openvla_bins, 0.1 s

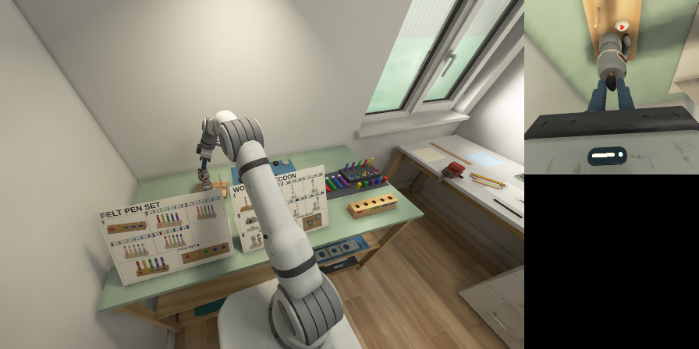R -295 -44 883, -35 72 60, 13 67 -73, 17. Base. Camera 755, 0 -73 -68

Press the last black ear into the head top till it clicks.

128 129 128 128 128 128 20 128 128 128
